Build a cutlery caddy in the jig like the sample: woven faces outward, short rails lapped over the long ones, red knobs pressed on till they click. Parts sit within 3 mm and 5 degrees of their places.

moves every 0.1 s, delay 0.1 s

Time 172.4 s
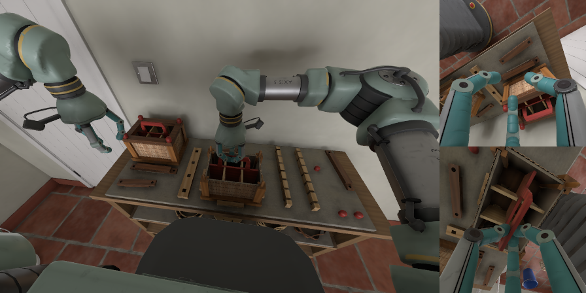C545 R510594328506600497480499402000t500488645i506503644m496503645e575532313 L417574328501600500401501514044t500530646i526485646m474485647e368542284

Rt500498500i501501500m499501500
Rt500498500i502501500m498501500
Rt500497499i502501499m497501499
Rt500492500i508504500m490505500
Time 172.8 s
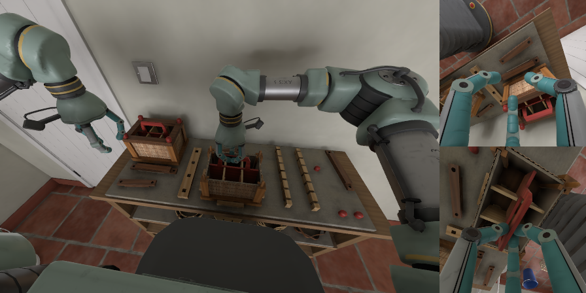C545 R510594328506600497480499402006t500484646i508505645m494505646e575532313 L417574328501600500401501514044t500530646i526485646m474485647e368542284

Rt500490500i509505501m487506500
R501499498t500494501i509505502
Rt500500501m494503501
Ri503502501
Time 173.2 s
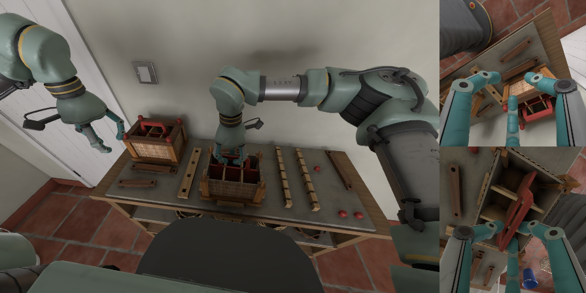C545 R510594328506600497480499402027t500476646i517509646m482510646e574532313 L417574328501600500401501514044t500530646i526485646m474485647e368542284

hold
hold
hold
R501492499t500491500i508505500m492504500
R502484499501501500500t500489500i510506500m490505500
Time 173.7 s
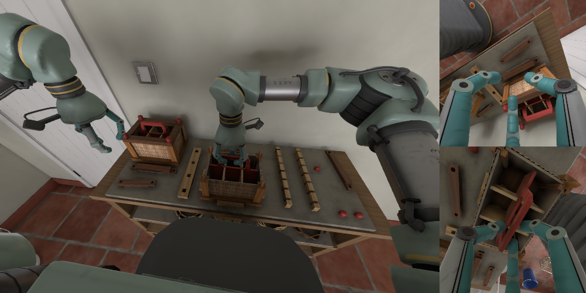C545 R510594328506600497480498402028t500478646i519511646m481511647e575532313 L417574328501600500401501514044t500530646i526485646m474485647e368542284

R507476500501503500500m491505500
R515473501501505500500
R532479503501510500500
R548489506501515501500
